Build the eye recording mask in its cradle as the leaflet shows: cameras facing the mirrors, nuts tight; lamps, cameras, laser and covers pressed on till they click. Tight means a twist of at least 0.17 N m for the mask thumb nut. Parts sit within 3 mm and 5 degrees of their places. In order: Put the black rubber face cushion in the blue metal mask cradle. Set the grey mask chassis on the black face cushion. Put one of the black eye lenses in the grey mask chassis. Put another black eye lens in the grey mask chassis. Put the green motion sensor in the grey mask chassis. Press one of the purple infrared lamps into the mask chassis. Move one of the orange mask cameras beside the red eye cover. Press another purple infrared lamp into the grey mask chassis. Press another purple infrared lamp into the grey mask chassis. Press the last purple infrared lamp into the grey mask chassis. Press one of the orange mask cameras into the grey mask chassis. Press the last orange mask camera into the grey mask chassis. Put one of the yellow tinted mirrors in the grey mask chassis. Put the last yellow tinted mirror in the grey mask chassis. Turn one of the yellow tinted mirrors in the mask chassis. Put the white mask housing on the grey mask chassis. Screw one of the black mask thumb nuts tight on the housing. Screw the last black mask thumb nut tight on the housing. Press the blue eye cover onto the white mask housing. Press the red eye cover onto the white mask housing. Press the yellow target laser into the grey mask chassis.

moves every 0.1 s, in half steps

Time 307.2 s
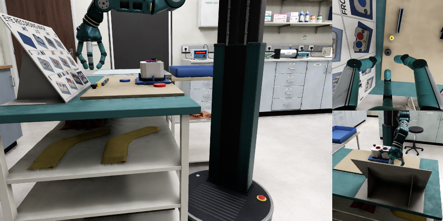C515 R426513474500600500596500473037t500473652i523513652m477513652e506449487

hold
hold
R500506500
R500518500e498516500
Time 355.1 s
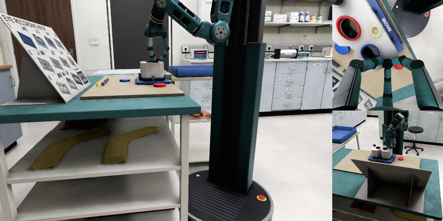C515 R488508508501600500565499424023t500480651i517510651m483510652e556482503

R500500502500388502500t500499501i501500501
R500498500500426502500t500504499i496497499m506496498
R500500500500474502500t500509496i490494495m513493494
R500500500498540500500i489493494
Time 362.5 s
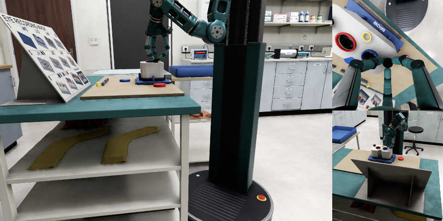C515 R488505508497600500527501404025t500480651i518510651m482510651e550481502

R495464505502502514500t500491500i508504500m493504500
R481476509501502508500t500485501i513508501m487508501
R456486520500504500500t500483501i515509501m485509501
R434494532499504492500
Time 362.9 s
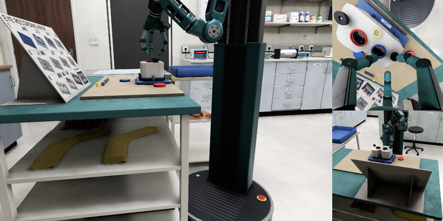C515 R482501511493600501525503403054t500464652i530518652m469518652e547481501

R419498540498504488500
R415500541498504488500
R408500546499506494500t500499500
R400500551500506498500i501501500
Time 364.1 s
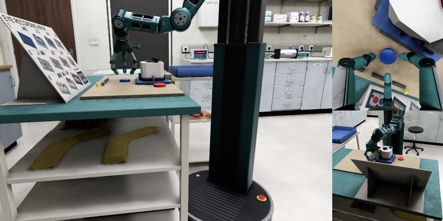C515 R447524529500600500515500401064t500460652i535520652m466520652e515468507

R500502498500500500500
hold
hold
R500522500
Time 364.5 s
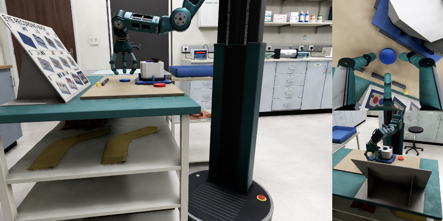C515 R447524529500600500515500401064t500460652i535520652m466520652e515468507

R500542500
R500544500
R500532498
R500518498
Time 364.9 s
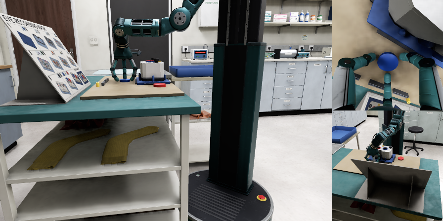C515 R447532529500600500515500401064t500460652i535520652m466520652e515467507

R502506500
hold
Rt500502500i498499500m502499500
Rt500508500i493496500m507496500
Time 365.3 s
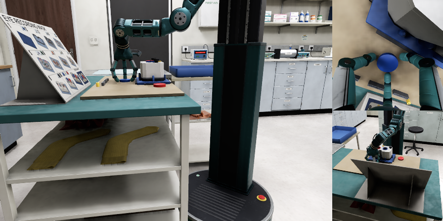C515 R447533529500600500515500401062t500461652i534520652m466519652e515468507

Rt500502500i499500500m501499500
Rt500504499i495497499m505497499
Rt500501500i499499500m501499500
Rt500504500i497498500m504498500
Ri497498501
Rt500504500m503498500
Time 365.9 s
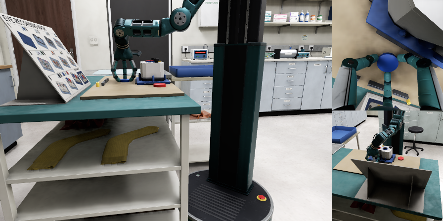C515 R447532529500600500515500401050t500466652i529517652m471517652e515468507

Rt500501500i499499500m502499500
Rt500505499i494496498m507496498
Rt500509497i489494496m511493496
Rt500510496i488493495m512493495
Rt500509497
hold
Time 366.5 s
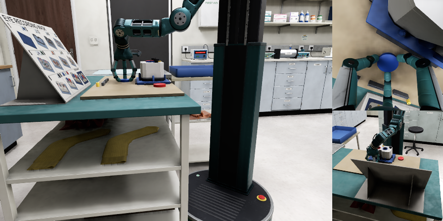C515 R447533529500600500515500401048t500468652i528516652m473516652e515468507

hold
R504482499500498500500
R510458497500494500500
R521434493500486500500
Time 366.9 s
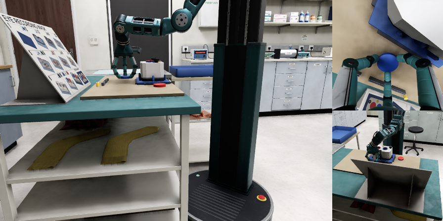C515 R448527529500600500518500402048t500468652i528516652m473516652e517469507

R533418489500478498500
R544404485500474498500
R554400482500470498500
R573418477500466498500
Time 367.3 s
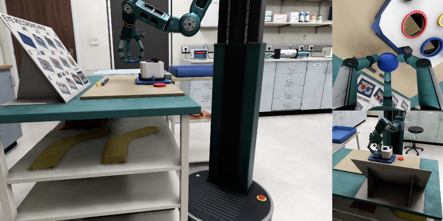C515 R458507525500600500537500407048t500468652i528516652m473516652e525473506

R591442473500464498500
R599474470500468498500
R595496470500472498500
R572514478498476498500
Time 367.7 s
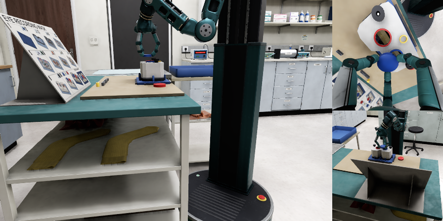C515 R478502519500600500556500417048t500468652i528516652m473516652e541479504

R543522488498482498500
R518518495
hold
hold
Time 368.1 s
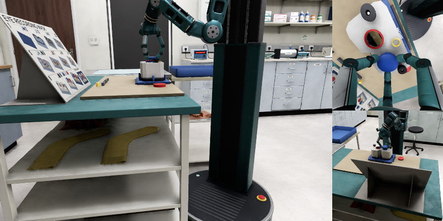C515 R481505518501600500561499421048t500468652i528516652m473516652e548481504

hold
R500506498
R500514498
R500516500
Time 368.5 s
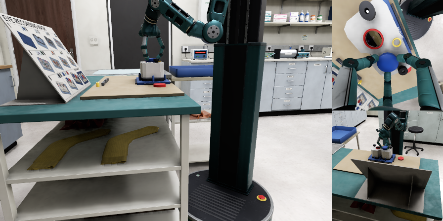C515 R481507518501600500561499421048t500468652i528516652m473516652e549481504

R500514500
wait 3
Rt500504499i494496498m506497498
Rt500501500i499500500m501500500
Rt500499500i501500500m499500500
Rt500498500i501501500m499501500
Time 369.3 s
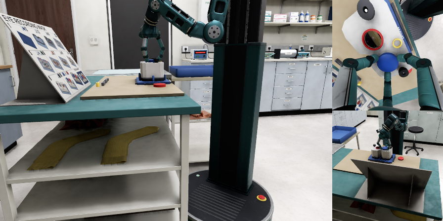C515 R481508518501600500561499421051t500466652i530517652m471517652e550481504

Ri501501500m499501500
hold
R498494500
R498482500
R490480499502498500500
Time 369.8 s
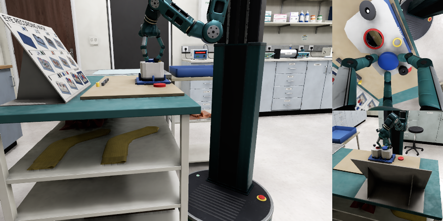C515 R481506518501600500561499421053t500465652i531518652m471517652e549481504

R475488496
R463496493500498500500t500499500m499501500
R461498494m498501500
R469504496500498502500i501500500
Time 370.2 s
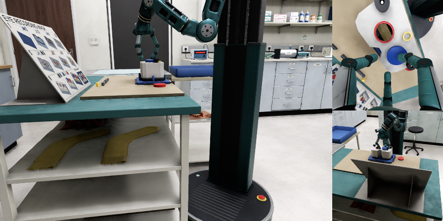C515 R473505517501600500562500422054t500465652i531518652m470518652e542480504

R486512498t500499500
R500518500
R502522500i500500501
R500524500
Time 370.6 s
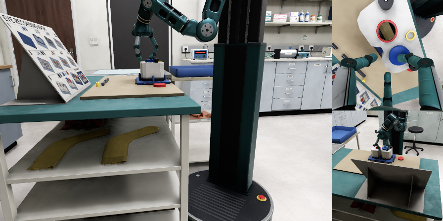C515 R473507517501600501563500422054t500464652i530517650m469518652e541479504

Ri502501503
R496516499i503502504
R496508499i503502505
R498500500
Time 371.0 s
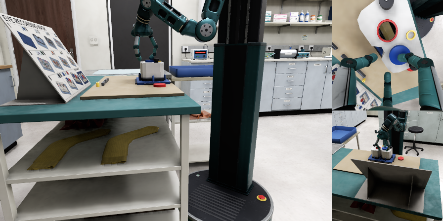C515 R472506517501600501563500422055t500464652i531518652m469518652e541479504

R500496500i503502504
R502496500
hold
hold
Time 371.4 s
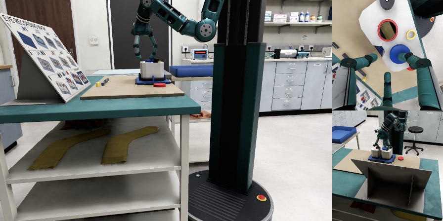C515 R472505517500600500563500422056t500464652i532519654m469518652e541479504

Ri501501500
hold
R500490500
R500468500i501500499
